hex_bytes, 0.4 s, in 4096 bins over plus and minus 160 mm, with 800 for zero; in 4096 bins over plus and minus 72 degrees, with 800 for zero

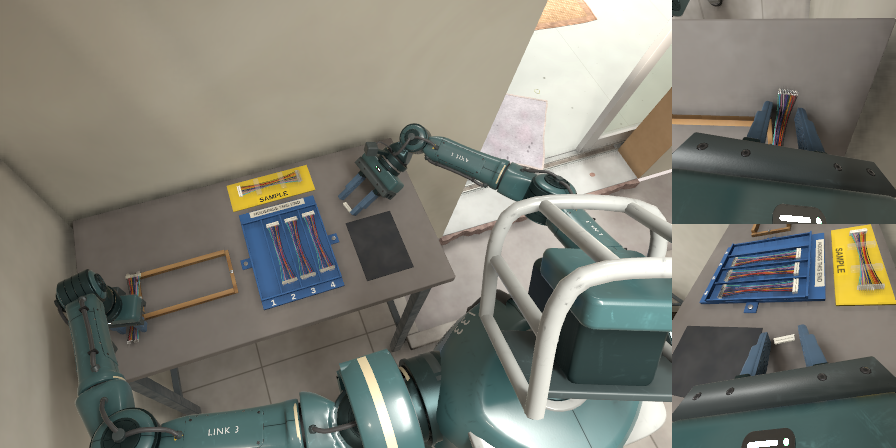R 39 995 575, -68 58 -45, -54 0 84, 40. L -412 999 282, 5 100 -1, -100 5 -9, 33. Base. Camera 1812, 1 89 46, 100 -1 0

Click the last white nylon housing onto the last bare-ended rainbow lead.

804805807800800800FFF80080080D7FC7FD7FFFFF800800800
